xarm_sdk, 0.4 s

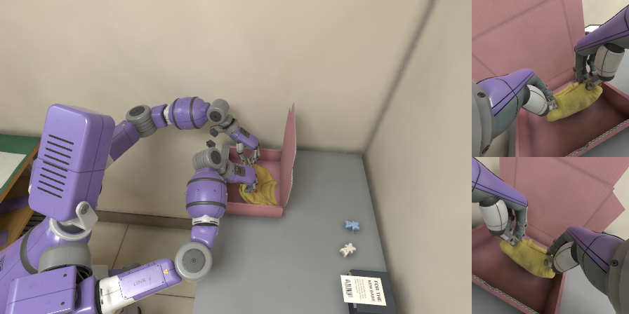R 637 116 110, 12 18 -98, 96 -28 7, 0, tips 18 45 122, 23 60 126, 5 57 125, -13 51 122. L 673 205 112, -3 -21 -98, -90 44 -7, 0, tips 19 -44 123, 21 -58 127, 6 -56 126, -12 -49 122. Base. Camera 416 -528 1002, 19 64 -74, 96 -27 1
right.set_servo_cartesian([636.6, 116.3, 110.2, 175.9, -11.8, 74.8])
right.set_gripper_position(0)
right.move_thumb(17.7, 44.5, 122.3)
right.move_index(22.7, 60.1, 126.4)
right.move_middle(4.6, 56.8, 125.1)
right.move_ring(-12.8, 50.8, 121.9)
left.set_servo_cartesian([673.1, 205.3, 111.8, -175.8, -11.6, -116.9])
left.set_gripper_position(0)
left.move_thumb(18.7, -43.5, 122.9)
left.move_index(21.1, -58.2, 126.8)
left.move_middle(6.0, -55.5, 126.2)
left.move_ring(-12.1, -48.5, 121.6)
base.move(0.0, 0.0, 0.0)

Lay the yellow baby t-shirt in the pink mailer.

right.set_servo_cartesian([623.3, 121.2, 94.0, 183.3, -11.7, 73.2])
right.move_thumb(20.9, 77.9, 102.1)
right.move_index(19.1, 32.7, 113.5)
right.move_middle(5.0, 44.5, 118.9)
right.move_ring(-12.8, 50.7, 121.9)
left.set_servo_cartesian([659.9, 210.5, 96.1, -183.6, -11.7, -115.2])
left.move_thumb(20.7, -78.2, 102.1)
left.move_index(18.7, -29.8, 112.6)
left.move_middle(5.2, -41.7, 119.1)
left.move_ring(-12.1, -48.4, 121.6)
base.move(0.1, -0.1, 0.0)
